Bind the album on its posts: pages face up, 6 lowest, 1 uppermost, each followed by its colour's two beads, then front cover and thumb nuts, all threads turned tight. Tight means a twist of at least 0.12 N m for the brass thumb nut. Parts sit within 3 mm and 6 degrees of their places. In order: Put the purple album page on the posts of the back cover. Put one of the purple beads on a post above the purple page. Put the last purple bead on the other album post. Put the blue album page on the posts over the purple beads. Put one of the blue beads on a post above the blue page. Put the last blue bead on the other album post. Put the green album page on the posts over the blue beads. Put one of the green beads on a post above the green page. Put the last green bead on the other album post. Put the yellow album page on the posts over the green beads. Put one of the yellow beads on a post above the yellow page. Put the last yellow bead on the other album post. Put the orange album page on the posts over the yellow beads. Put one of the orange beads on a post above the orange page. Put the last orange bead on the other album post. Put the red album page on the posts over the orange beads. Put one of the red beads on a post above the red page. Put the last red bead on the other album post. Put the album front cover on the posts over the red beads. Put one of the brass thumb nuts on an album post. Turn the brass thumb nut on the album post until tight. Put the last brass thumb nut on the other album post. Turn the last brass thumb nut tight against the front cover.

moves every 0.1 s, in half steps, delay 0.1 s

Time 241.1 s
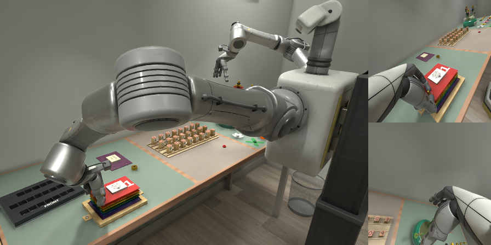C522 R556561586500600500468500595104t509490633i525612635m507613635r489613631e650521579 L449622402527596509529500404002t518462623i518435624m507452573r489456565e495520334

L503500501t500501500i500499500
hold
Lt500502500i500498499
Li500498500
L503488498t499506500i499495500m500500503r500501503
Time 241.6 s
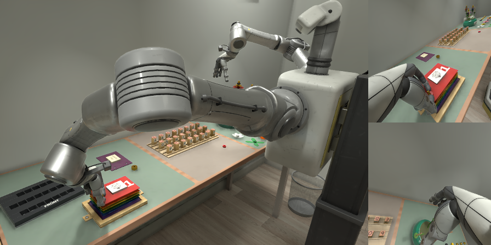C522 R556561586500600500468500595104t509490633i525612635m507613635r489613631e650521579 L449622402527596508529500404003t517463622i518434624m507452573r489456565e495521334

L503470498t499508500i499493500m500501505r500501504
L514460512500504500500t499507500m500501505r500501505
L534460538500510500500i500497500m500500504
L552470560500516500500r500500502
L564488576500518500500
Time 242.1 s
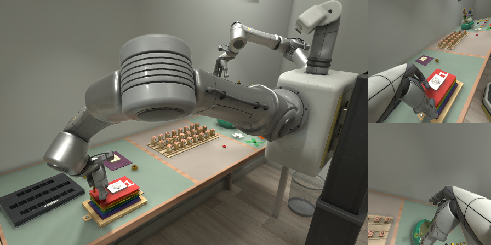C522 R556561586500600500468500595104t509490633i525612635m507613635r489613631e650521579 L451617404527596508527500404015t516471622i517427624m507453578r489457570e497516334

L568502583500518500500
L570506584500518500500
L570508584501518502500
L570510584501518502500e468558512
L570508584501518502500e462564522
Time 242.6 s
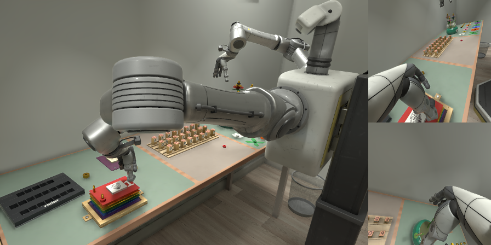C522 R556561586500600500468500595104t509490633i525612635m507613635r489613631e650521579 L470616427528596502509499400016t516472622i518427624m507453580r489457571e493525335

L571508586503518501500
L570508584503518501500
L571510581501518502500
L572510583501518502500
L570508584501518502500
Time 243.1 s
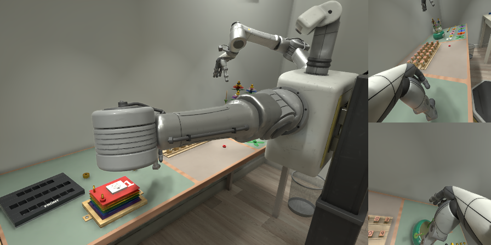C522 R556561586500600500468500595104t509490633i525612635m507613635r489613631e650521579 L489619450527596497491499400016t516472622i518427624m507453580r489457571e482545344

L569508582502518499500
L569510582502518499500
L569510582501518502500
L570510584501518502500e476564609
L572508583503518501500
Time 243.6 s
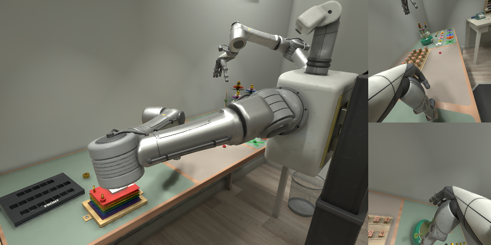C522 R556561586500600500468500595104t509490633i525612635m507613635r489613631e650521579 L508622473525596492473499404016t516472622i518427624m507453580r489457571e472568367

L571508581503520501500
L568510580501518502500
L569508582501518502500
L571508581503518501500
L571508581503518501500
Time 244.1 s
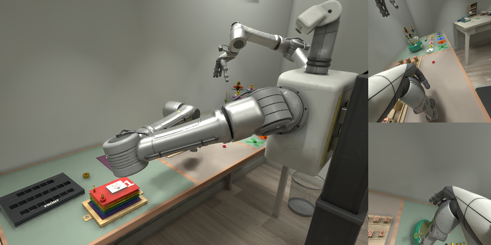C522 R556561586500600500468500595104t509490633i525612635m507613635r489613631e650521579 L527625497523597488457499410016t516472622i518427624m507453580r489457571e470581399

L569508582503518501500
L569508582503518501500
L568510580503518501500
L568510580503518501500
L563510574503516501500
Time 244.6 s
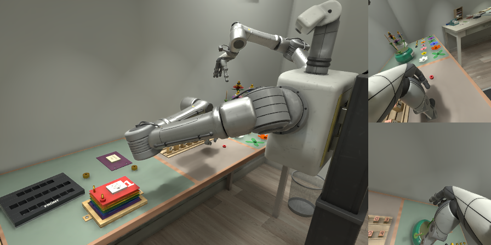C522 R556561586500600500468500595104t509490633i525612635m507613635r489613631e650521579 L546628520520597485441499419016t516472622i518427624m507453580r489457571e478586431

L553510562503512501500
L538510545502510499500
L523510528502506499500
L513508513503504501500
L505506504
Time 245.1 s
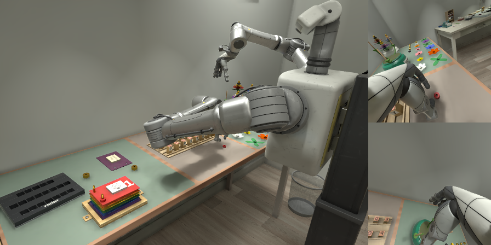C522 R556561586500600500468500595104t509490633i525612635m507613635r489613631e650521579 L559631535518597482432499427016t516472622i518427624m507453580r489457571e488586451

hold
L499502498
hold
hold
hold
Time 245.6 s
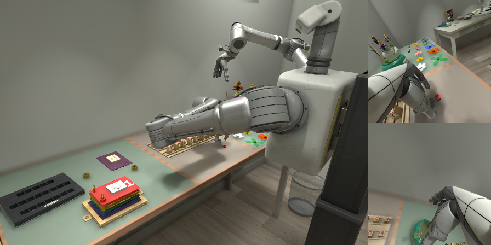C522 R556561586500600500468500595104t509490633i525612635m507613635r489613631e650521579 L559633536517597483431500427016t516472622i518427624m507453580r489457571e489587451

hold
L500498496
L497498495
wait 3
L505504492t500497500i500503500
L507510489t500497499i500503499
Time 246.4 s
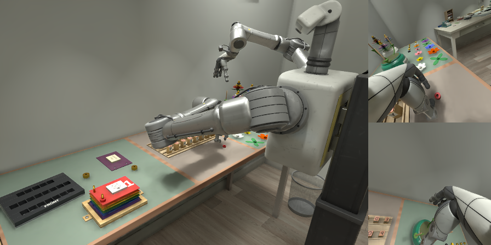C522 R556561586500600500468500595104t509490633i525612635m507613635r489613631e650521579 L559633536517597483431500427016t516471622i518427624m507453580r489457571e489587451

L509514488t500499500i500501500
L511516487t500499500i500502500
L509514488t500496500i501505499m500500499r500500499
L505512492t500499500i500501500m499500500r500500501
L501508495
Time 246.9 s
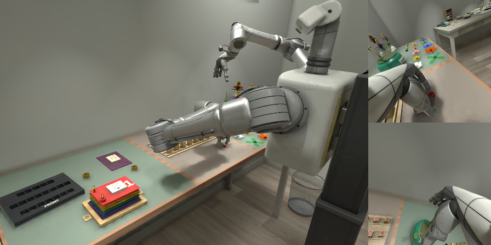C522 R556561586500600500468500595104t509490633i525612635m507613635r489613631e650521579 L561637533517597483431500427009t517467622i518432623m507453579r489457570e490590449

L501506495m500500501r500500501
hold
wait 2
Lt500497500i500503500
L502498499t501496500i501505500
Lt501496500
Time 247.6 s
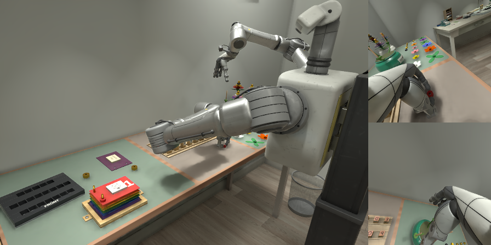C522 R556561586500600500468500595104t509490633i525612635m507613635r489613631e650521579 L562638533517597483431500427009t517467622i518431624m507453580r489457572e490591449

Lt501496500i501505500
Lt501496500i500505500
Lt501496500i500505500
Lt500498499i500502499
Lt500497499i500503498m500500497r500500497
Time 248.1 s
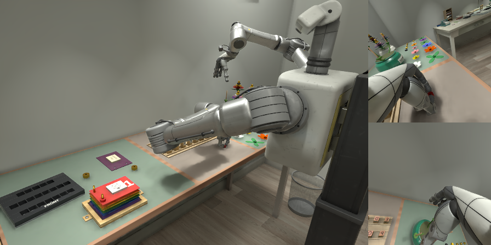C522 R556561586500600500468500595104t509490633i525612635m507613635r489613631e650521579 L562638533517597483431500427003t517464623i519436624m507453580r489457572e490591449

L499494498
L501482497t500495499i500503499m500500496r500500497
L493470488500498500500m500500497r500500497
L479458476500496500500
L459458459502494499500
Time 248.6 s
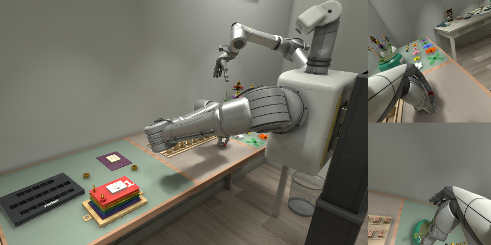C522 R556561586500600500468500595104t509490633i525612635m507613635r489613631e650521579 L560634532517597483432499427002t517463623i519436624m507453575r489457567e489589448

L440468438500492500500i501504498m500500499r500499499
L426478425499492498500
L423484420499492498500
L423488420497490499500
L423490420497490499500
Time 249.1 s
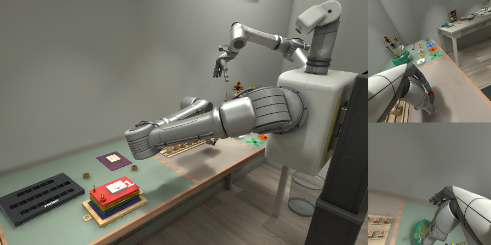C522 R556561586500600500468500595104t509490633i525612635m507613635r489613631e650521579 L543627514519597486438501421002t517463623i519436624m507453574r489456566e476585428

L423490420500492500500
L423488420498492501500
L423488420497490499500e479458398
L421488421499490498500
L421490421500492500500
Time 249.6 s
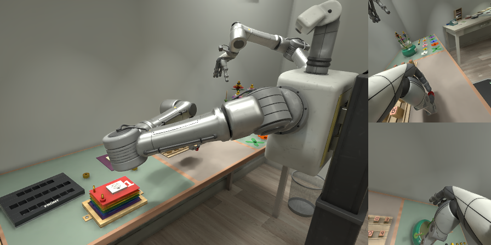C522 R556561586500600500468500595104t509490633i525612635m507613635r489613631e650521579 L521624493521597487446500416002t517463623i519436624m507453574r489456566e469578399

L423490420498492501500
L424488422497490499500
L422488423497490499500
L422488423498492501500
L424488422498492501500
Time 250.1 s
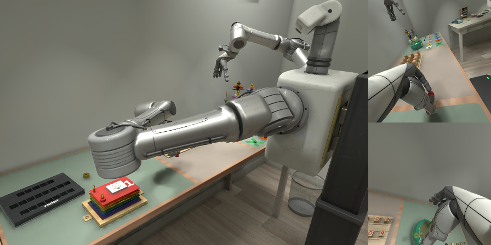C522 R556561586500600500468500595104t509490633i525612635m507613635r489613631e650521579 L502621474522597489453500412002t517463623i519436624m507453574r489456566e469565372

L424488422500490500500
L424488422500490500500
L424488422498492501500
L425488424497492499500e519454458
L425488424497490499500
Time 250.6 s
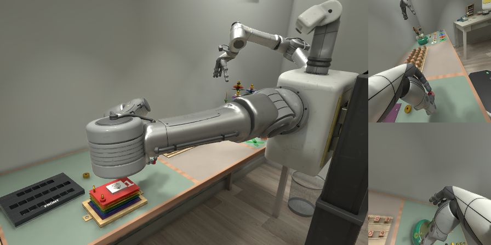C522 R556561586500600500468500595104t509490633i525612635m507613635r489613631e650521579 L480618453522597491461501408002t517463623i519436624m507453574r489456566e476551352

L425488424498490501500
L424488422498492501500
L424488422500492500500
L424488422500490500500
L425488424498490501500
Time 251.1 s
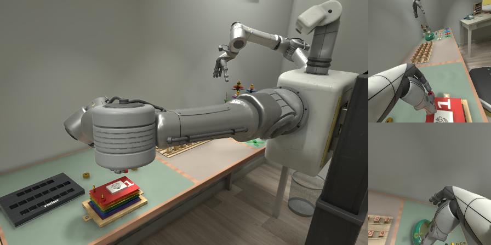C522 R556561586500600500468500595104t509490633i525612635m507613635r489613631e650521579 L457615430523597494470501405002t517463623i519436624m507453574r489456566e482541343

L432490429498492501500
L440492438498494501500
L455496452497494499500
L471498471
L485500483498498501500
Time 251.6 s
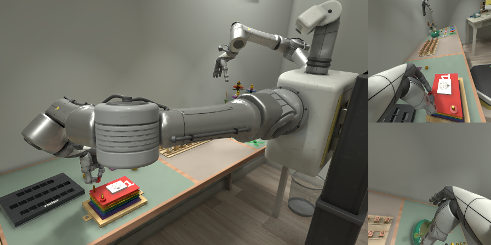C522 R556561586500600500468500595104t509490633i525612635m507613635r489613631e650521579 L440613413524597495477501403002t517463623i519436624m507453574r489456566e484539340

L495502491
hold
hold
L503498501
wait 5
L504498502
L505498504
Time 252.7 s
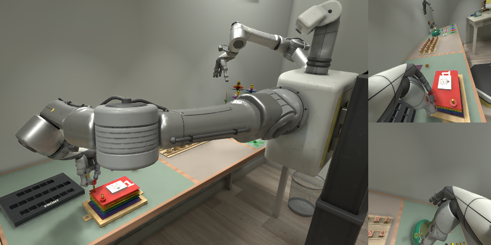C522 R556561586500600500468500595104t509490633i525612635m507613635r489613631e650521579 L439614411524597495477500403002t517463623i519436624m507453574r489456566e484540341

hold
hold
L503496498
hold
L502500499e492504507
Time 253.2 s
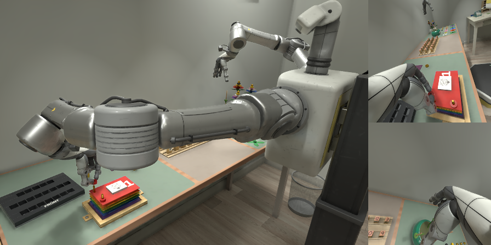C522 R556561586500600500468500595104t509490633i525612635m507613635r489613631e650521579 L439614412524597495477500403002t517463623i519436624m507453574r489456566e484540341

L500506500499500498500e493508509
L500506500e492508510
L502506499
L502502499
L504502500
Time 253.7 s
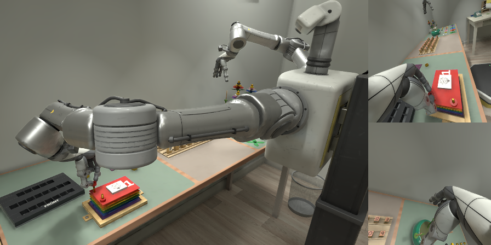C522 R556561586500600500468500595104t509490633i525612635m507613635r489613631e650521579 L438616412525597494477500403002t517463623i519436624m507453574r489456566e483540342

L503504501
L503506501
L503510501
L502514499
L502518499
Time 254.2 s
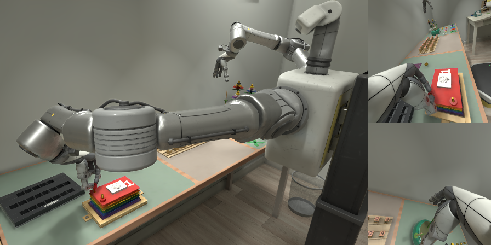C522 R556561586500600500468500595104t509490633i525612635m507613635r489613631e650521579 L439618412525597494477500403002t517463623i519436624m507453574r489456566e483542342

L503516498
L504512500
L503506501
hold
hold
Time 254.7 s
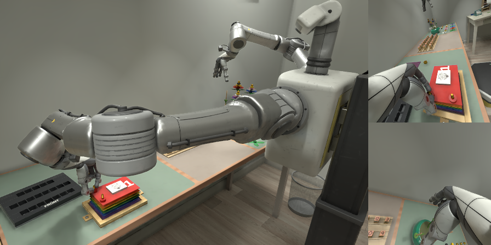C522 R556561586500600500468500595104t509490633i525612635m507613635r489613631e650521579 L439622412525597494477500403002t517463623i519436624m507453574r489456566e483544342

hold
L503498501t500498499i500502499
L503500501t500499500i500500501
Lt500501500i500499500
hold
Lt500502500i500498500
L502494499t499504500i499496500m500500503r500500502
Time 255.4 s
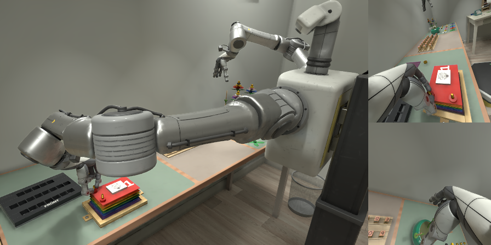C522 R556561586500600500468500595104t509490633i525612635m507613635r489613631e650521579 L439622412525597494477500403003t517463623i519436624m507453574r489456566e482544342

L502480499t499507500i499493500m500500504r500501504
L503466505500502500500t499509499i499491499m500500504r500501504
L502464534501508502500t499510499i499490499m499500503r500500503
L499472566499516503500t498511500i498489500r500500502
L497490590500520504500t498511503i499489503
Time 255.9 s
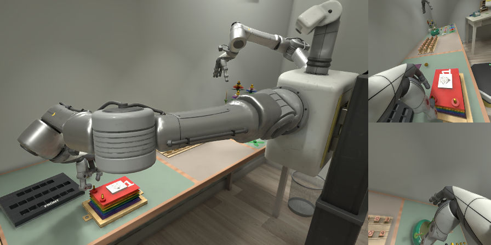C522 R556561586500600500468500595104t509490633i525612635m507613635r489613631e650521579 L438617415524597494475500403018t516473622i518426623m507453579r489457570e482543343

L496508603502520503500m500500501
L498518606503522505500i500496502
L499520605503522505500e462548590
L498518603503522505500
L497518604503522505500
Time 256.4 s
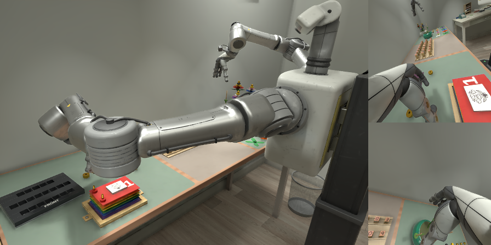C522 R556561586500600500468500595104t509490633i525612635m507613635r489613631e650521579 L437619442519598491456500410034t514484625i517415626m506453580r490457571e471557363

L499520605503522505500
L498520603503522505500
L498518603503522505500
L496518600503520505500
L497520585503518505500
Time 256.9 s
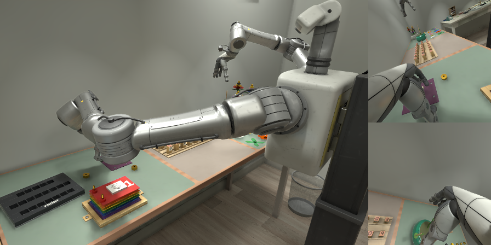C522 R556561586500600500468500595104t509490633i525612635m507613635r489613631e650520579 L435625471514598490438501422034t514484625i516414626m506453580r490457571e466567393

L499520568503514505500
L500516544502510503500
L501510525502506503500
L502508511
L501504502501502502500
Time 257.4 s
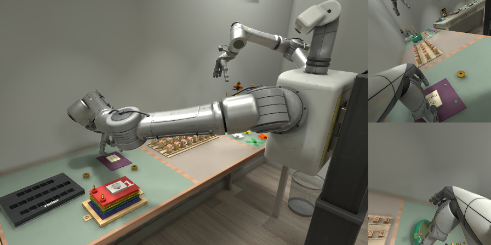C522 R556561586500600500468500595104t509490633i525612635m507613635r489613631e650520579 L434630487510599490429500430034t514484625i516414626m506453580r490457571e467569415

L502502499
hold
hold
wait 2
L502498496
L501498495
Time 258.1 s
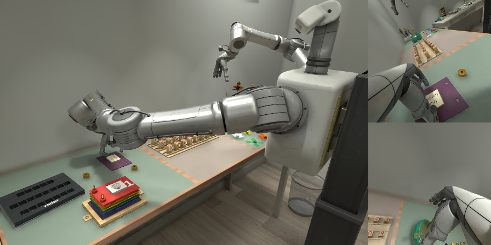C522 R556561586500600500468500595104t509490633i525612635m507613635r489613631e650520579 L434631488510599490428500431034t514484625i516414626m506453580r490457571e468570416

hold
hold
hold
L503504498
L503512498
L502516496
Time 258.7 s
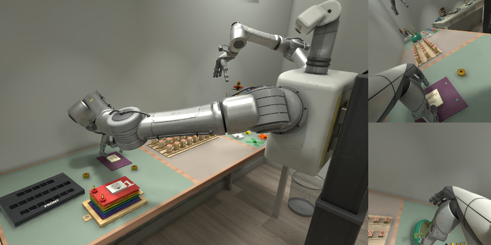C522 R556561586500600500468500595104t509490633i525612635m507613635r489613631e650520579 L434632488510599490428500431034t514484625i516414626m506453580r490457571e468570416

L502518496e503502512
L503516498
L502512499
L503508498498498501500
L503504498
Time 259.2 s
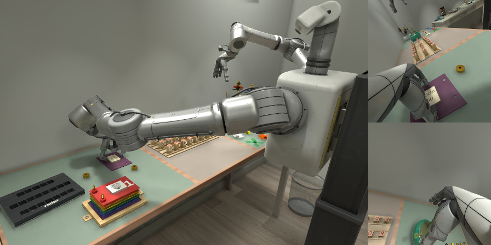C522 R556561586500600500468500595104t509490633i525612635m507613635r489613631e650521579 L434637488510599490428500430034t514484625i516414626m506453580r490457571e468571417

hold
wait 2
Lt501496497i500503497
Lt501493497i500507497
Lt502490498i501510498
Lt501492500i501510500
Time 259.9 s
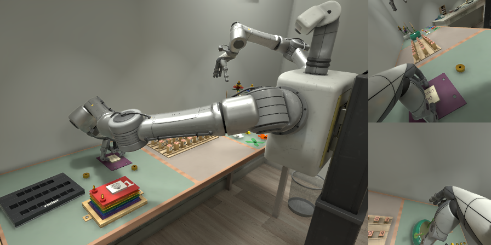C522 R556561586500600500468500595104t509490633i525612635m507613635r489613631e650521579 L434637487509599489429499430027t515479622i517419624m506453580r490457571e468572417

Lt501495500i501511500
Lt498505502i500502499
L501500497t499501501i501504498m500500498r500500498
Lt500498500m500500496r500500497
Lt500496497i500504499r500500497
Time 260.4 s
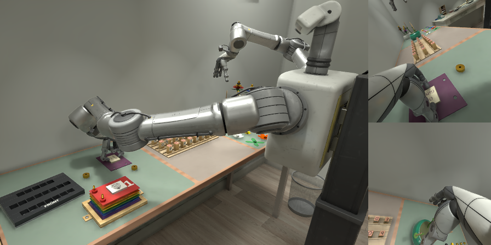C522 R556561586500600500468500595104t509490633i525612635m507613635r489613631e650521579 L434637487509599489429499430023t515479624i518426623m506453579r490457570e468571417

Li500504499m500500497r500500497
Lt501494498i501506499m500500498r500499498
Lt501493499i501507499m500500498r500499498
Lt501492499m500500498r500499498
Lt501491498i501508498m500500497r500499498
L503500498
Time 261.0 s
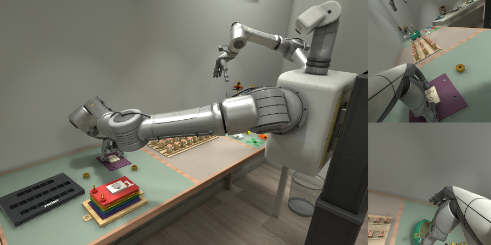C522 R556561586500600500468500595104t509490633i525612635m507613635r489613631e650521579 L434637487510599489429499430023t515479623i518427624m507453574r489456566e468571417

L503496498t501489497i501510497m500499497r500499498
L503490498
L502482499t502488497i502511496m500499498r499499497
L502478499
L502474496501504502500t501488497i502512495m500500498
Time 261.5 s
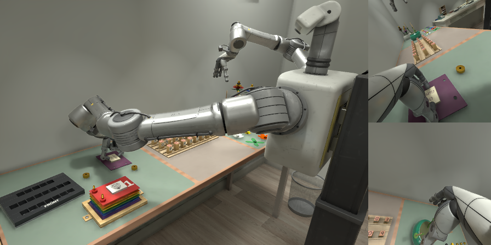C522 R556561586500600500468500595104t509490633i525612635m507613635r489613631e650521579 L434636487510599489429499430023t515478622i517426624m507452571r489454563e468571416

L504468495500510500500
L506460490500518500500
L510454478500526500500
L515452463500532500500
L519458449502536499500
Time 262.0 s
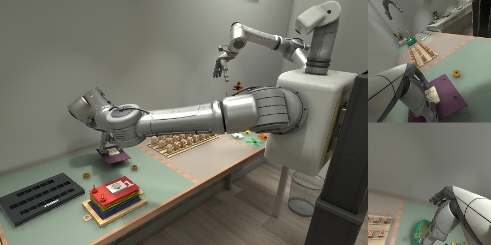C522 R556561586500600500468500595104t509490633i525612635m507613635r489613631e650521579 L435627485507599489420499440023t515478622i517426624m507452568r488454561e467567415

L521466441501536497500
L523474437499536498500
L523480437499538498500e497486467
L525482436499538498500e496480465
L525482436497536499500e494470466
